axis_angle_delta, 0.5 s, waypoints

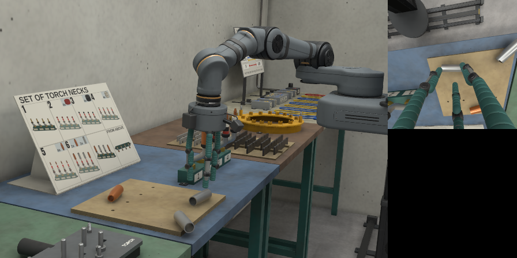R 382 461 68, 4 -2 -100, -58 82 -4, 56. Base. Camera -130 1658 475, 40 -89 -21, -91 -42 3

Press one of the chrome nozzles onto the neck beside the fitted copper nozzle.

position: -0.1 0.3 -0.4; rotation: 0.01 0.08 1.00 32.7
base: 0.0 0.0 0.0
